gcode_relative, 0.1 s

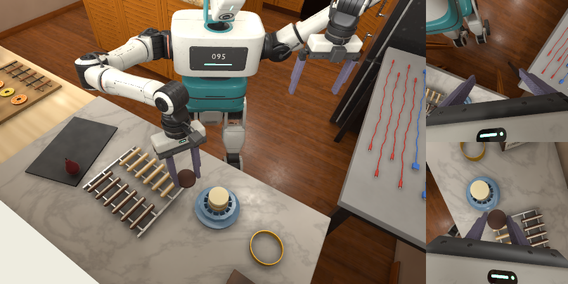R 561 -111 997, 20 10 -97, 43 -90 0, 55. L 338 283 1136, 0 0 -100, 0 100 0, 128. Base. Camera 936 -85 1618, -63 7 -77, 5 100 5

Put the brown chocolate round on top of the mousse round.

T1 G91 G1 X11.3 Y23.9 Z2.0 A0.2 B-0.2 C1.7 S54.3
